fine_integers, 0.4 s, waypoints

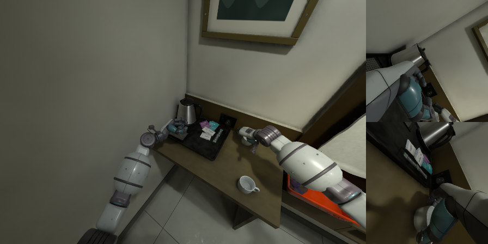R 757 -421 811, 28 -42 -86, 84 54 1, 86, tips 22 5 153, 30 111 155, 6 112 154. L 730 -7 954, 0 -100 3, -99 0 11, 20, tips 25 -30 134, 26 -86 135, 9 -54 92. Base. Head 2 42. Camera 189 3 1471, 74 3 -67, 4 -100 0
75718,-42142,81107,12791,23240,-3365,8614,2172,494,15298,2974,11127,15452,595,11169,15421,72983,-739,95393,12404,-11044,11391,2022,2452,-2982,13359,2550,-8643,13540,856,-5445,9246,0,0,0,360,7324

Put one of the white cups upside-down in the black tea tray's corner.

75713,-42122,81123,12790,23237,-3366,8625,2176,456,15296,2989,11136,15455,592,11147,15419,73859,-305,96793,9883,-6553,11668,2024,2453,-3002,13359,2546,-8656,13546,858,-5445,9224,-1,-1,0,364,7324
